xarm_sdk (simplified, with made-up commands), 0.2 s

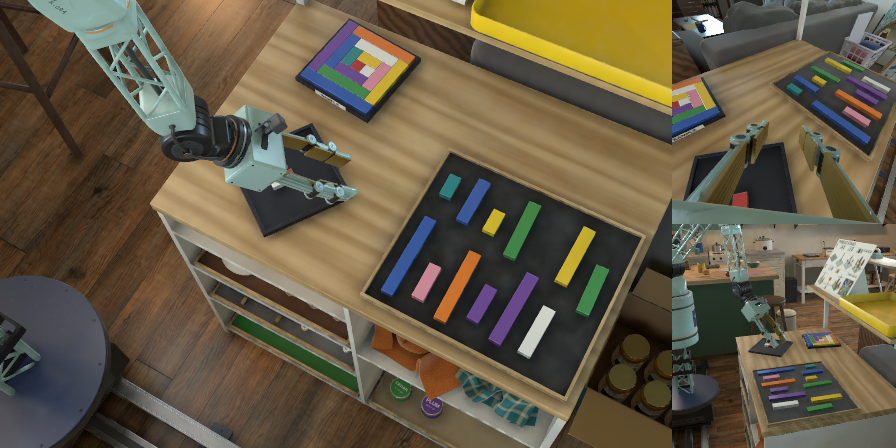R 581 -669 873, 45 -54 -71, -78 -63 -1, 61. Base. Camera -67 -1173 2293, 35 29 -89, 51 -86 -8
arm.set_servo_cartesian([580.9, -668.7, 872.5, -178.9, -44.7, -51.7])
arm.set_gripper_position(297)
base.move(0.0, 0.0, 0.0)

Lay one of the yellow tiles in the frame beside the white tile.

arm.set_servo_cartesian([597.1, -719.9, 874.5, -179.6, -44.8, -58.7])
base.move(0.0, -0.2, 0.0)
